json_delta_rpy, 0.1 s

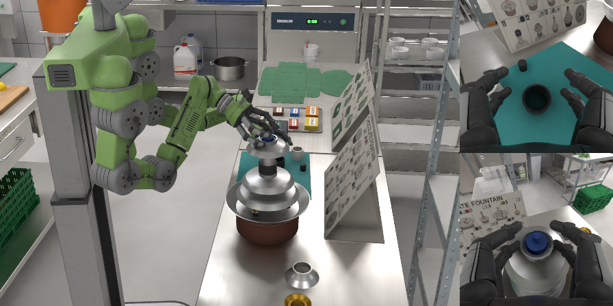R 491 -27 354, 78 -44 -45, -49 -87 0, 41, tips 18 -29 146, 18 29 146, -18 33 147, -18 -33 147. L 566 367 80, 61 -62 -50, -72 -70 0, 86, tips 19 51 147, 18 -51 147, -18 -50 146, -18 50 147. Base. Camera 365 -1576 1149, 0 87 -48, 100 -2 -3

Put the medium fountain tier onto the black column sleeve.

{"right": {"position": {"x": 0.4, "y": 0.0, "z": -6.2}}, "left": {"position": {"x": -0.9, "y": -0.2, "z": -8.2}, "grip": 0.67, "thumb": {"thumb_x": 0.0, "thumb_y": -2.2, "thumb_z": 0.0}, "middle": {"middle_x": 0.0, "middle_y": 1.5, "middle_z": 1.0}, "ring": {"ring_x": 0.0, "ring_y": -1.7, "ring_z": 0.1}}}
